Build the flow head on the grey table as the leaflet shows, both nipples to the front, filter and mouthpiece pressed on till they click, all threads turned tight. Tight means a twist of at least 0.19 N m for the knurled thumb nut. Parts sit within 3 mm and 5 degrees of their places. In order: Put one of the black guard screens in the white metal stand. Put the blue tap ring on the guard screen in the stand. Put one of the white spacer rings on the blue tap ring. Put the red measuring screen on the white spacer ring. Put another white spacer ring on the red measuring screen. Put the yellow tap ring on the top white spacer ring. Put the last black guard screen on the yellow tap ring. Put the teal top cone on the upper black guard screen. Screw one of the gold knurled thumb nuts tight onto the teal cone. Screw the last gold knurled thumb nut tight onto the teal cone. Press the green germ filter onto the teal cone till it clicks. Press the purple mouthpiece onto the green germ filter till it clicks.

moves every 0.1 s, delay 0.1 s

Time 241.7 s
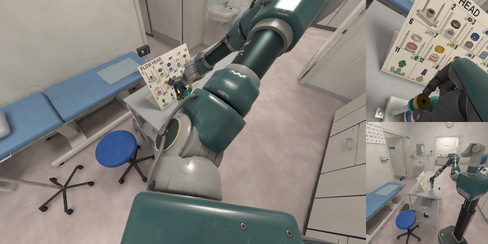C555 R496620382500600500446500584014t516526624i515565625m507545562r490543556l478542551e555512327 E417555

Rt500497500i500503500
Rt499492500i500509500m500499505r500500503l500500502
Rm500499506r500498506l501498505
Rt499495500m500500506r500499504l501496505
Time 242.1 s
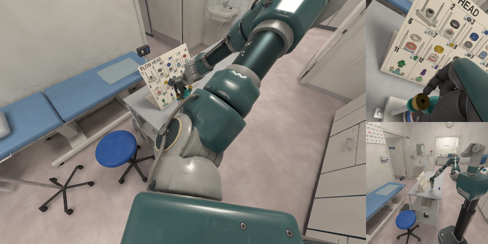C555 R496620382500600500446500584021t516521624i515571625m507544565r490543558l478542552e555512327 E417555

Rm499500506r500497504l501498505
Rm499500505r500498504l500500503
Rm500499504l500500503
R498500499m500500502
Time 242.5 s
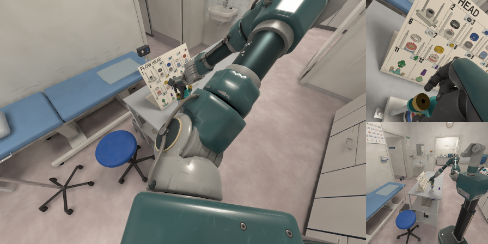C555 R496620382499600500446500584026t515518624i515575625m506544572r490540564l478539558e555512327 E417555

R497500500r500501501
R496500502m500500501r500501501
R496501503
R493501502
